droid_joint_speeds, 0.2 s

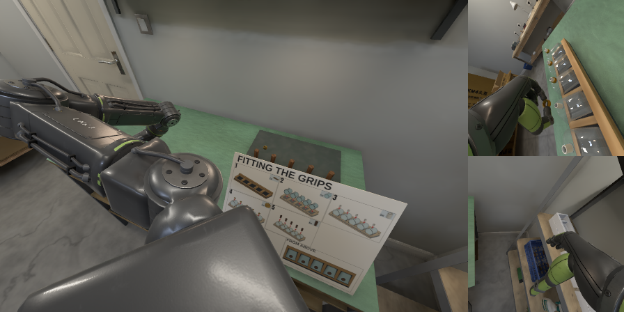R joints 123 40 -81 88 -93 97 -132, 505 -189 505, 0 0 -100, 100 0 0, 96, tips 15 -12 123, 21 106 124, 4 106 125, -13 107 122, -28 104 102. L joints 74 134 -107 108 62 -95 117, -72 636 129, -25 -20 -95, 80 -59 -9, 6, tips 18 -32 106, 18 -61 108, 7 -45 63, -10 -43 56, -22 -42 51. Torso joints 446. Base. Head 66 46. Camera 52 75 616, 28 63 -72, 91 -41 0

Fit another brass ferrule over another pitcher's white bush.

[0.00, 0.01, 0.00, 0.00, 0.00, 0.00, 0.00, 0.00, 0.000, 0.000, 0.000, 0.000, 0.000, 0.000, 0.000, 0.000, 0.000, 0.000, 0.000, 0.000, 0.000, 0.000, 0.000, -0.07, -0.30, -0.13, -0.14, 0.03, -0.20, 0.08, 1.00, 0.000, 0.000, 0.000, 0.000, 0.000, 0.000, 0.000, 0.000, 0.000, 0.000, 0.000, 0.000, 0.000, 0.000, 0.000, 0.000, 0.000, 0.000, 0.00, 0.00, 0.00]
